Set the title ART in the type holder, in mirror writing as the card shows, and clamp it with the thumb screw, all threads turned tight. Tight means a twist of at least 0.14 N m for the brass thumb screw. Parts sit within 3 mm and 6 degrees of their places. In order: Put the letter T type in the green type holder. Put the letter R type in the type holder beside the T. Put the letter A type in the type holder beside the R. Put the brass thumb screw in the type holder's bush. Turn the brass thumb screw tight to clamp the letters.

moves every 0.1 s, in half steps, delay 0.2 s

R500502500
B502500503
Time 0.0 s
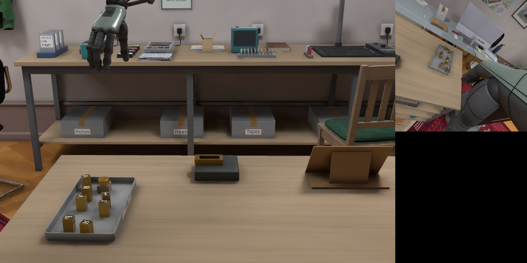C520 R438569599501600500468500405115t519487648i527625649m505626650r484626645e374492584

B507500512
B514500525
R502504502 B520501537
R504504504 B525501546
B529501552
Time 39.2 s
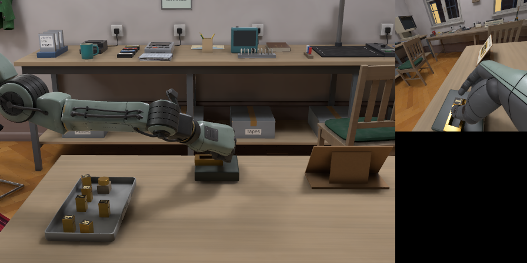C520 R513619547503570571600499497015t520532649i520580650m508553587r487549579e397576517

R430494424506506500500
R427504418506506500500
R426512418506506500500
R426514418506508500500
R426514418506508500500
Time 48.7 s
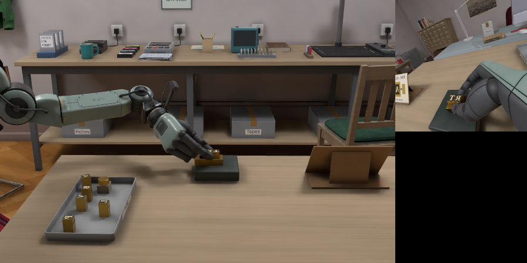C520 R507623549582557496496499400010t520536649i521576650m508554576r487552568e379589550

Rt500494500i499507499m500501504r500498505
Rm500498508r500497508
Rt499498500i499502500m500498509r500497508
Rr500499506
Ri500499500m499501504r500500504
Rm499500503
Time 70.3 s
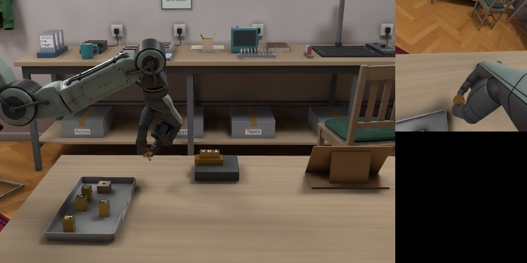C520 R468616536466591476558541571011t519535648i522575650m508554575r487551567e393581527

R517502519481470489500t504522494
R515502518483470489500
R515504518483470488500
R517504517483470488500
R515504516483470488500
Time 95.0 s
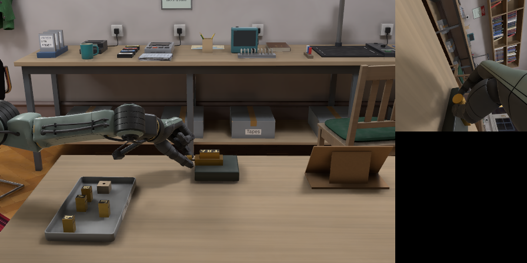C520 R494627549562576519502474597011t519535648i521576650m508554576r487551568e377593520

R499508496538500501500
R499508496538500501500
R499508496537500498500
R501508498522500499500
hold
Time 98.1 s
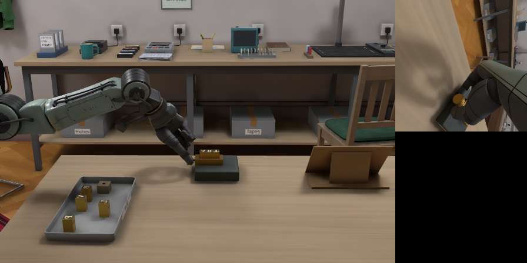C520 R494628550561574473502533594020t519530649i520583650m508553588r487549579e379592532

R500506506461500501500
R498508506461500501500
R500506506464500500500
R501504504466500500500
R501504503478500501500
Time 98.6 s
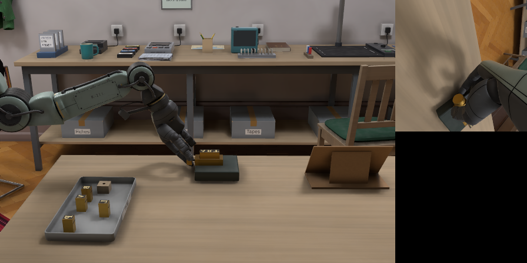C520 R494628550561560448501565576019t519530649i520583650m508552589r487548580e381590541

R499504502
hold
hold
hold
hold
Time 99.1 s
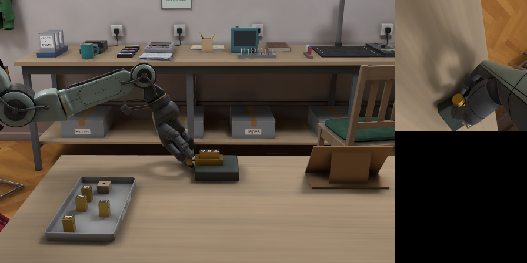C520 R494628551561551439501577564019t519530649i520583650m508552589r487548580e381589545

hold
hold
R499502497
hold
R500502500
hold
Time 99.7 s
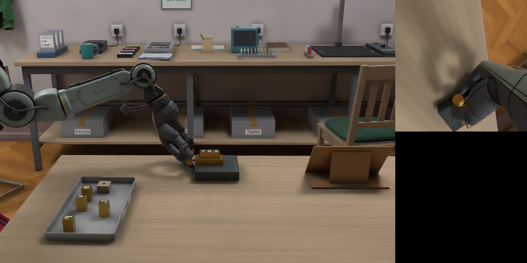C520 R494628551561551439501576565019t519530649i520583650m508552589r487548580e381589545

Rt500504500i500497500
Rt500505500i500495500
Rt500505500i500495500
Rt500505500i500495500
R500502500504502499500t500499500i500495500
R500502500506502500500t500503499i500497499
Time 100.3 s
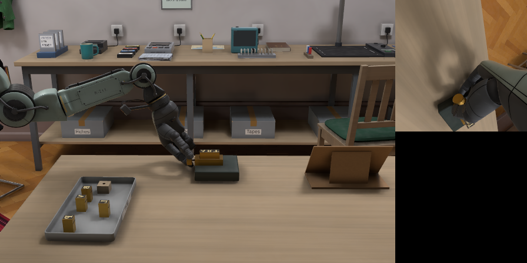C520 R494628551561551439501576565013t519534649i520578650m508552589r487548580e381589545

R501500498511500500500t501511497i501491497m500500498r500501497
R501500496517500500500t502518495i502485495m500500496r500500496
R499498496523500500500t502519495i503483495
R499498496532500499500m500500496r500500496
R499498496537500498500m500500496
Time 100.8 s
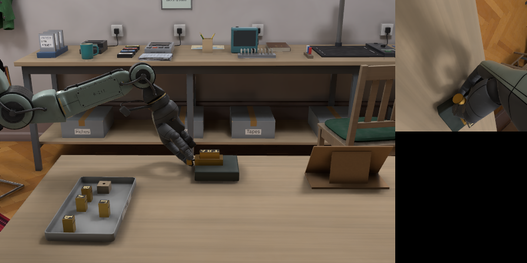C520 R494628550560557444502569573010t519535648i521576650m508553586r487548577e381589543

R500498494539498499500m500500496r500500497
R500500494539498499500m500500496r500501497
R500500494539500499500
R500500494539500499500m500500496r500501497
R500500494539500499500
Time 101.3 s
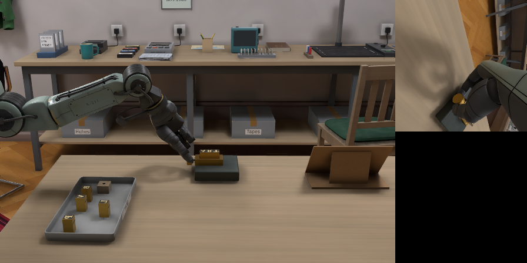C520 R494627550561572468502540592010t519535649i521576650m508553580r487549572e379592534

R500502494539500499500m500501497r500501497
R500502494539500499500
R500502494539498499500
R500504494539498499500t503517495r500501499
R500504494539500499500
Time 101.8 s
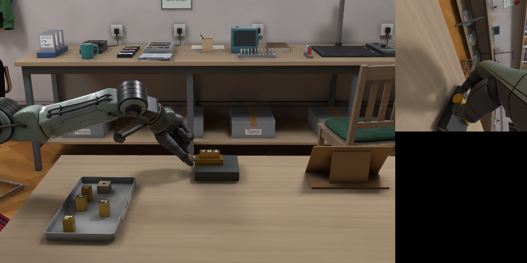C520 R494627549562579496502504600011t519535649i521576650m508554576r487551568e377593526

R500504494539500499500
R500504494539500499500
R500506494539500499500
R500506494539500499500
R499506496539498499500
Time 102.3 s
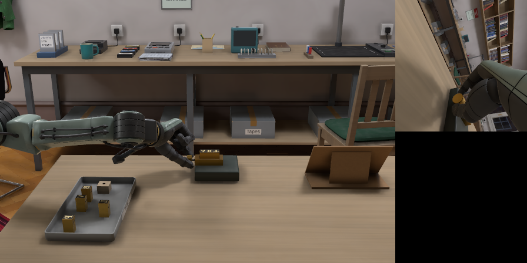C520 R494627549562574524502467594011t519535648i521576650m508554576r487551567e377593519

R499508496539498499500
R499508496539500499500
R499506497530500500500
hold
hold
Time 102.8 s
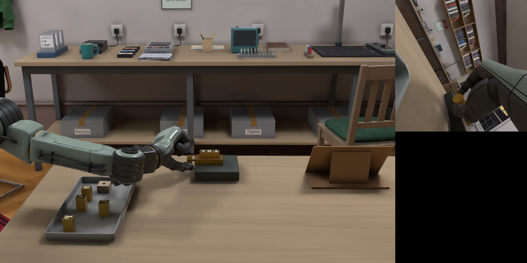C520 R494628548563560549502435576010t519536648i521577650m508554576r487551567e380590514

R499502502500500500500
hold
hold
Rt502509498i501491498
R499502502496500501500t500499500i500499500
R501502504483500500500i500501500
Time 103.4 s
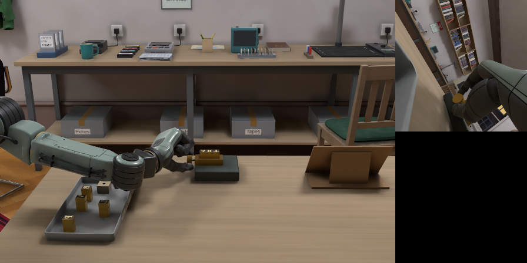C520 R494628548563559551502433574011t519535648i521576650m508554576r487551567e382589513

R501500504470500502500
R501498504463500502500t501500500i500501500
R501498504461500501500t500499500i500501500
R500498506462500499500t500496500i500504500
R502498505462500499500t500495500
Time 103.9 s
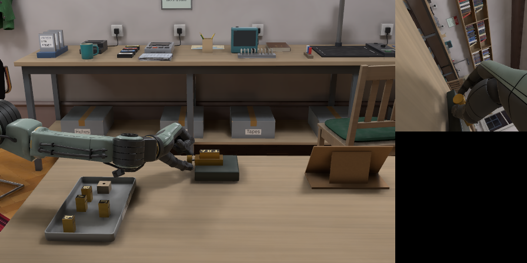C520 R494628549562570536502452588014t519533649i521579650m508554576r487551567e378592516

R502500507463500502500t500497500m500499502r500499502
R500500506463500502500i499501500m500499507r500498506
R499502508461500501500t500501500r500497508
R500502506461500501500m500500507r500498508
R500500506463500502500m500500503r500499506
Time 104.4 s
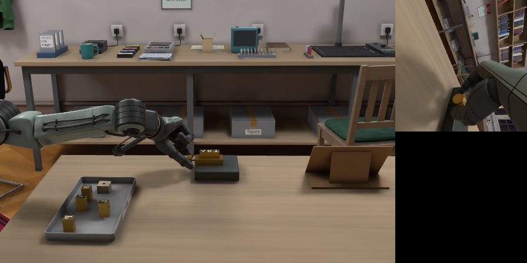C520 R494627549562578509502487599019t519529649i520582650m508552581r487550571e377593521

R502502507463500502500m500500503r500500504
R502504507461500501500m500500503
R499502508461500501500
R499504508463500502500m500500503
R500504506464500500500
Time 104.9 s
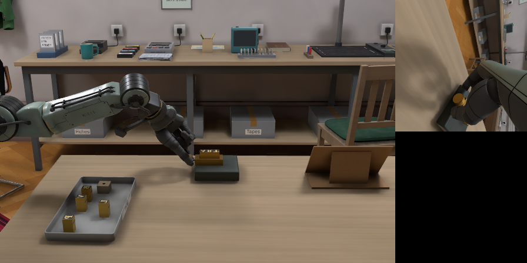C520 R494627550561577481502523597019t519530649i520583650m508552587r487548579e378593528

R500504506461500501500
R500504506461500501500
R502504507461500501500
R500508506463500502500
R500506506464500500500
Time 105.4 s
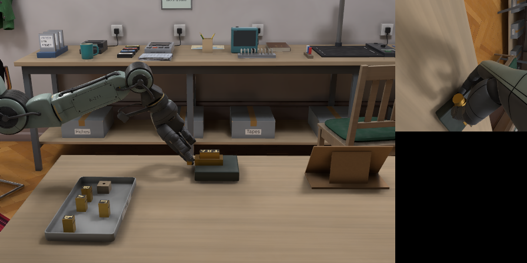C520 R494628550561565455501556583019t519530649i520583650m508552589r487548579e380591537

R501506504466500500500
R499504504478500501500
hold
hold
R501502498500500500500
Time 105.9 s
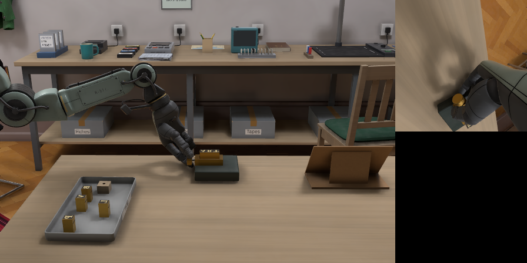C520 R494628551561551439501577564019t519530649i520583650m508552589r487548579e382589545

Rt500502500i500497500
Rt500505500i500494500
Rt500505500i500494500
Rt500505500i501494500
R500502500503502499500t500501499i500497499
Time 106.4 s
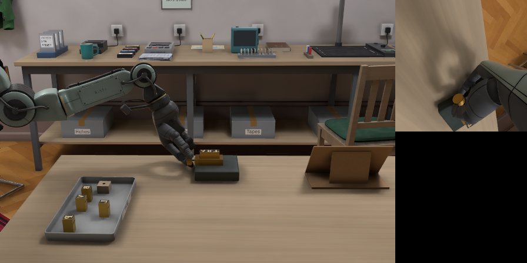C520 R494628551561551439501577564014t519533649i520579650m508552589r487548579e382589545

R500502500504502499500t501507498i502491497m500500499r500500499
R501502498508500501500t501514496i502485495m500500496r500500496
R501500498515500501500t502518495i503482494
R499498497520500499500m500500496r500500496
R499498496529500498500i503483495m500500496r500500497
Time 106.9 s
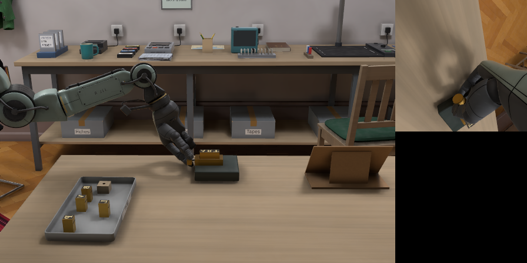C520 R494628551560554441501573568011t519534648i521576650m508552587r487548577e382589544

R499498496536500500500m500500496r500500497
R500498494539498499500m500500496r500501497
R498498493539498499500
R498498493539500499500m500500496r500501497
R500500494539500499500
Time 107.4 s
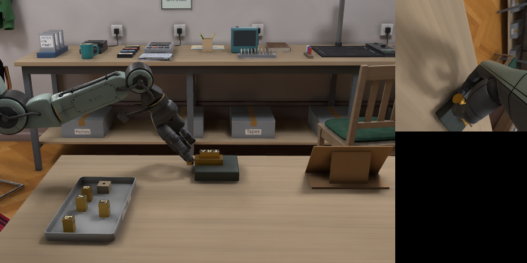C520 R494628550561568460502549587010t519535648i521576650m508552580r487549572e380591537

R500500494539500499500m500501497r500501497
R498500493539500499500
R498500493539500499500
R500502494539500499500m500501499r500502499
R498502493539500499500
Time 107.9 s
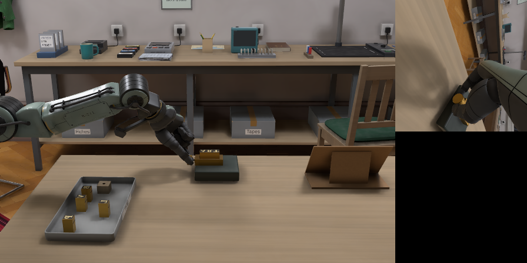C520 R494627550561578487502515599011t519535648i521576650m508553576r487550568e378593528

R499502491539498499500
R501504492539498499500
R500504494539500499500
R498504493539500499500
R500504494539500499500
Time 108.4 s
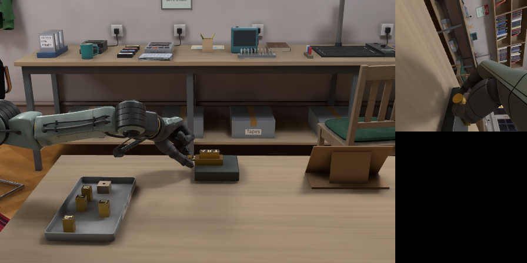C520 R494627549562577516502478597011t519535648i521576650m508554575r487552567e377593521

R500506494539500499500
R498506495539500499500
R499506496539500499500
R499508496536498500500t504516496
R499506496522498499500
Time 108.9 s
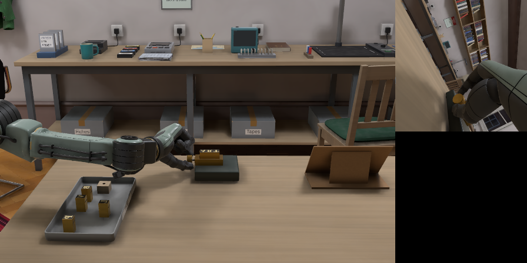C520 R494627548563565543502444583011t519535648i521576650m508554575r487552567e379592516

hold
R499504502500500500500
hold
Rt502512497i501487496
Rt501504499i501496499
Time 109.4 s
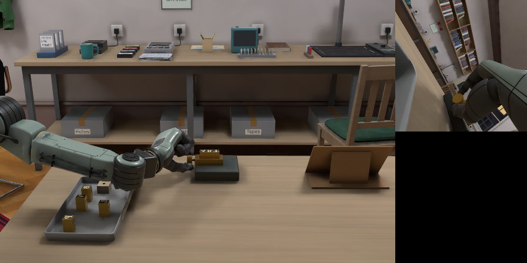C520 R494628548563558552501433574011t520535648i521576650m508554575r487552567e382589513

R500502500496500501500t500499500i501500500
R499500502483500500500i500501500
R500500506468500501500t500499500
R500498506461500501500i500501500
R501496504461500501500t500497500i500502500
R502498505464500500500t501496500i500504500
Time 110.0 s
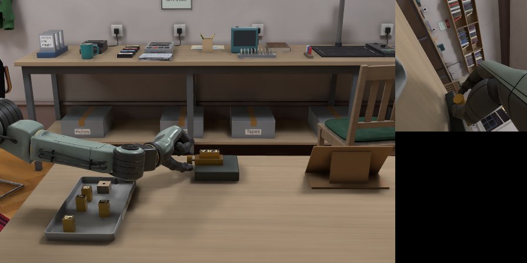C520 R494628549562565544502443582014t520533648i521578650m508554575r487552567e379591515

R502500505464500500500
R500500506463500502500t500499500i499502500m500499506r500498505
R500500506461502501500m500499507r500498506
R499500508461500501500m500500507r500499506
R499502508463500502500m500500504r500499506
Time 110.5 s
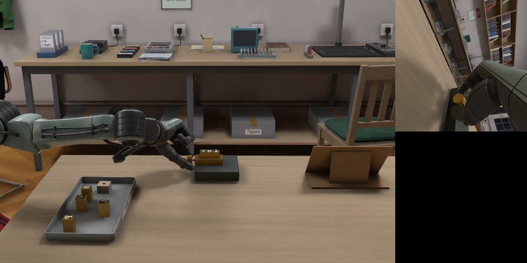C520 R494627549562577518502476597020t520529648i521582650m508554577r487551568e377593520

R502502507463500502500r500499506
R502502507461500501500m499500503r500499505
R502502507462500499500
R499502508463500502500m500500503
R497504508463500502500m500500503
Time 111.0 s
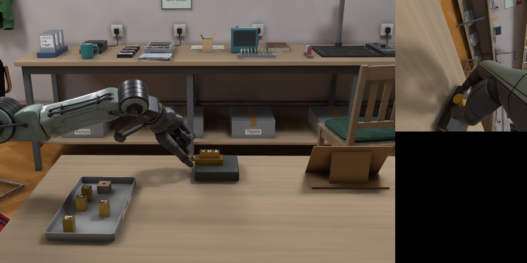C520 R494627550561578486502516599019t520530648i520582650m508553585r487549579e378593529

R500504506461500501500
R502504507461500501500m500500502
R502504507461500501500
R500506506463500502500
R498508506463500502500
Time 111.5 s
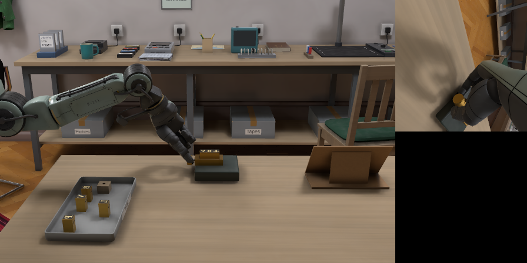C520 R494627550561570462502547588019t520530648i520583650m508553589r487549580e380591535

R501506504462500499500
R501506504464500500500
R501504504478500501500
hold
hold
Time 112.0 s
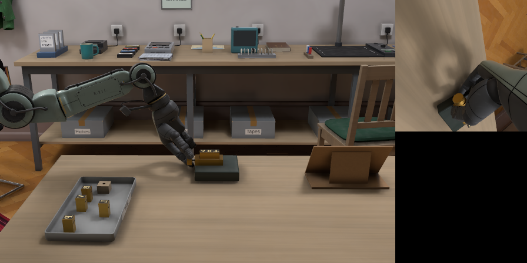C520 R494628550561552440501575566019t520530648i520583650m508553589r487549580e382589544

R498502499t499501500i500497500
Rt500504500i501494500
R500502500502500501500t500504500i501494500
Rt500504500i501494500
R501502498504502499500t500504500i500499499
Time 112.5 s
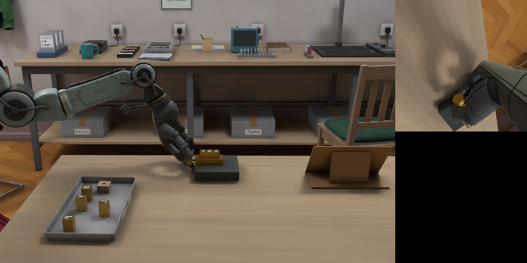C520 R494628551561551439501577564016t519531648i520580650m508553589r487549580e382589545

R501502498509502499500t500501500i500495499
R501500498513500498500t500508498i501489497m500500498r500500498
R501500496520498499500t501514496i502482495m500500496r500500496
R499498496530500500500t502517495i503481494
R500496494536500500500t502517495i503481494m500500496r500500497
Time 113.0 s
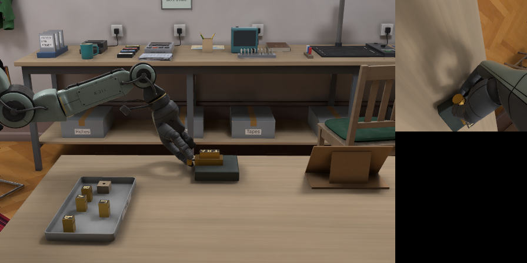C520 R494628551560554442502572569012t519534649i521576650m508553589r487549579e381589543

R500498494539500499500m500500496r500500497
R500498494539500499500m500500496r500500497
R501498492539500499500m500500496r500500497
R501498492539500499500m500500496r500501497
R501500492539500499500
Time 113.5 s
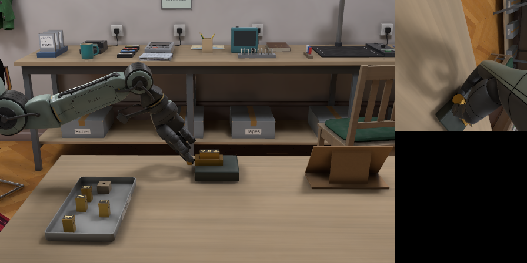C520 R494628550561570462502546589011t519535648i521575650m508553582r487549573e380591535

R501500492539500499500m500500497r500501497
R499500491539500499500
R499502491539500499500
R501502492541500498500m500501499r499501498
R501502492541500498500
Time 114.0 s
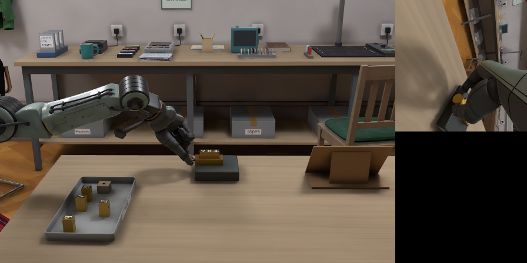C520 R494627550561579490502511599011t519535648i521576650m508553577r487550569e378593527

R501504492539500499500
R501504492539500499500
R501504492539500499500
R501506492539500499500
R500506494539500499500
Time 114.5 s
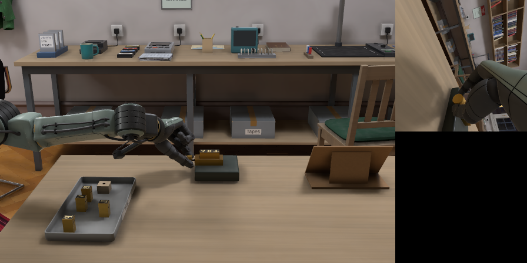C520 R494627549562576519502474597011t519535648i521575650m508554576r486551567e377593520

R500506494539500499500
R500508494539500499500
R500508494534500500500
R499506496522500499500
hold
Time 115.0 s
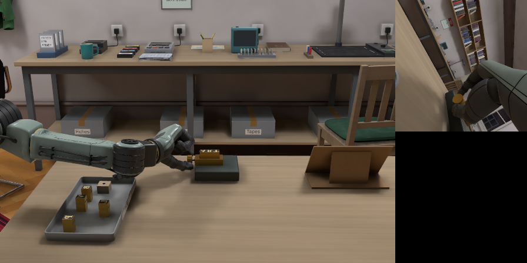C520 R494627548562564545502441580011t519535648i521575650m508554576r486551567e380591515

hold
hold
Rt501508498i501490497
R500504500496500501500t500501500i500499500
R501502503483500500500t500499500i500501500
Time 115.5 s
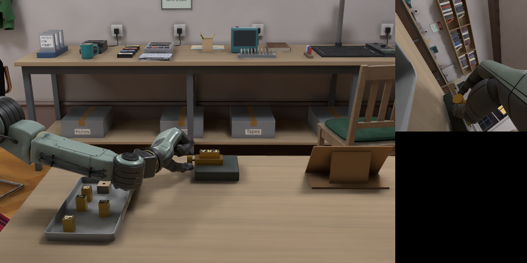C520 R494628548563559551502433574011t519535648i521576650m508554576r486551567e382589513

R501500504470500502500
R500498506463500502500t500499500i500500499
R500498506461500501500t500499500
R500500506461500501500t500495500i499504500
R502498505461500501500t500495500
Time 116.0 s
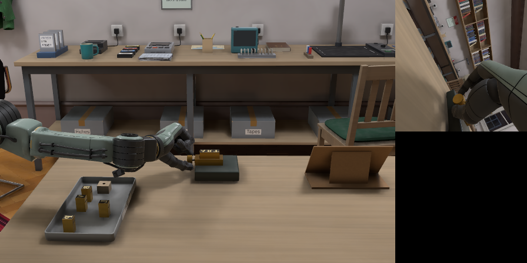C520 R494628549562570536502452588014t519533648i520578650m508554576r486551567e378592516

R502500507461500501500t500497500
R500500506464500500500t501500500i500502500m500499506r500498505
R499502508464500500500t501501500m500500507r501499506
R500502506461500501500t500501500m500499505r501499506
R502500507461500501500m500500503r500499507
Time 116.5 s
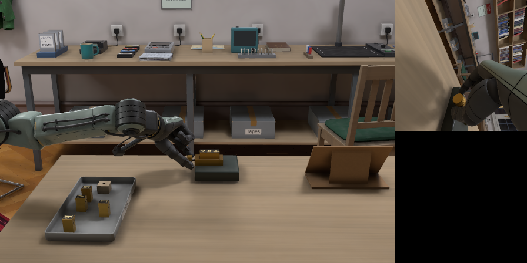C520 R494627549562578509502487599020t519529648i520583650m508553580r486550570e377593521

R502500507463500502500m500500503r500499506
R499504508463500502500r500499505
R499504508461500501500m499500503
R500504506461500501500m499500503
R500502506463500502500
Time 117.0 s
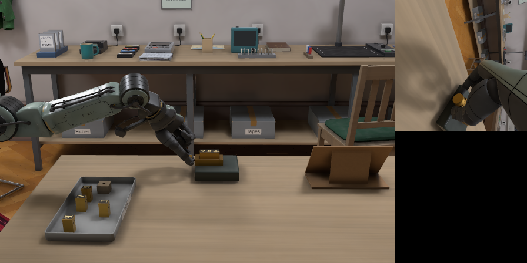C520 R494628550561577481502523597020t519529648i520583650m508553585r487548579e378593528

R500504506463500502500m500500502
R502504507461500501500m500500502
R500506506461500501500
R498508506463500502500m500500501
R500506506464500500500
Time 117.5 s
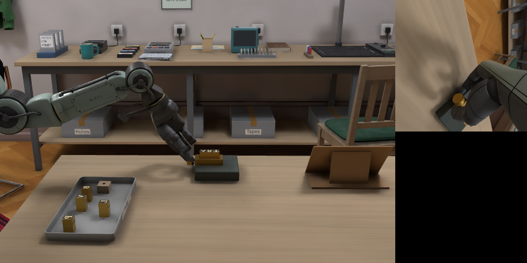C520 R494627550561565455501556583020t519529648i520584650m508553589r487548580e380591537

R500504506464500500500
R501504504478500501500
R499504502494500500500
hold
hold
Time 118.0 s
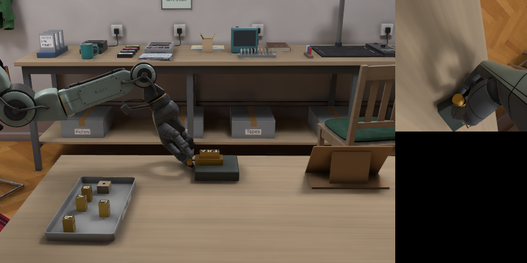C520 R494628551561551439501577564020t519529648i520583650m508553589r487548580e382589545

Ri500497500
Rt500504501i500494500
Ri500494500
R501502498502502501500t500505500i500494500
R501502498506502500500t500506500i501494500
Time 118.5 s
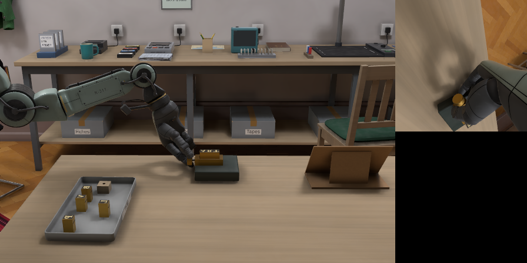C520 R494628551561551439501576564016t519531649i520580650m508553589r487548580e381589545

R501500498508500501500t500503500i500498500
R501500498513500500500t501507498i501492497m500500499r500500499
R501500496520500499500t501513496i502485495m500500496r500500496
R501498496528500499500t502518494i503480493
R500498494536500500500i503481494m500500496r500500496
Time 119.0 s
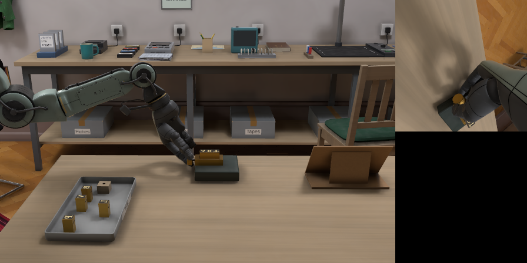C520 R494628551560556443502571571011t519534649i521577650m508553589r487548579e382589543

R500498494539498499500t502518495m500500496r500500497
R498498493539500499500m500500496r500500497
R500498494539500499500m500500496r500501497
R500500494539500499500
R498500493539500499500m500500497r500501497
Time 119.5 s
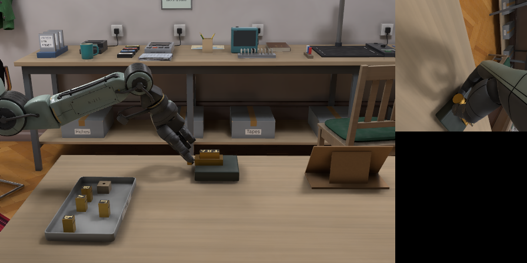C520 R494627550560571465502543590010t519535648i521576650m508553582r487548573e380591535

R500500494539500499500m500500497r500501497
R500500494539500499500
R499502491539500499500m500501497r500501498
R499502491539500499500
R499502491539500499500
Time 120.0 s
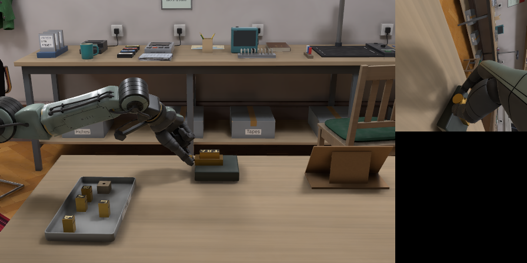C520 R494627549561579493502507600010t519535649i521576650m508553577r487550569e378593527

R498504493539500499500
R500504494539500499500
R500504494539498499500
R500506494539500499500
R500506494539500499500
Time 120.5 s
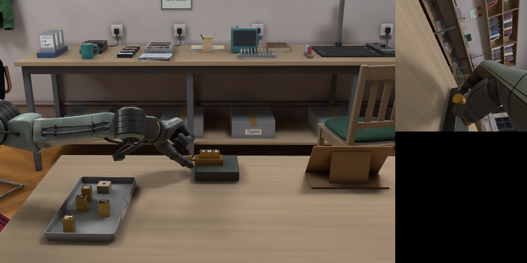C520 R494627549562576522502471596011t519535649i521576650m508554575r487551568e377593520

R500506494539500499500
R500506494539500499500
R499508496535500498500
R499506497522500499500
hold
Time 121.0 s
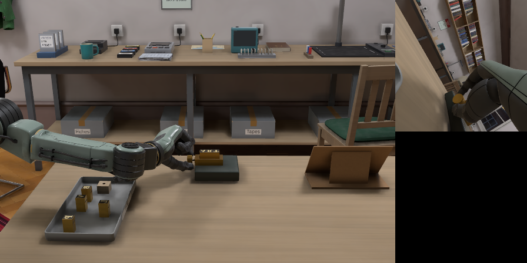C520 R494628548562562548502438578011t519535648i521576650m508554575r487551568e380590515

hold
R500502500t502513497i502486496r500501500
R500502500496500499500t501505499i501495499
R499502502483500500500t500499500i500501500r500499500
R501500504470500502500r500499500
